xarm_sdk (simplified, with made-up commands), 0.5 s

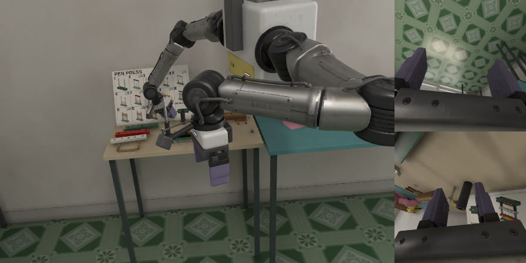R 206 -666 843, -49 0 -87, 62 -70 -35, 42. L 340 420 1189, 0 0 -100, 0 -100 0, 94. Base. Camera 545 1091 1628, -23 -86 -45, -95 30 -8
right.set_servo_cartesian([205.6, -665.5, 842.7, -158.1, 19.7, 49.6])
right.set_gripper_position(381)
left.set_servo_cartesian([340.2, 419.7, 1189.1, -180.0, 0.0, 0.0])
left.set_gripper_position(850)
base.move(0.0, 0.0, 0.0)

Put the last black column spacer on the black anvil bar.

right.set_servo_cartesian([188.9, -684.7, 838.9, -163.6, 48.7, 35.6])
base.move(-0.1, 0.0, 0.0)
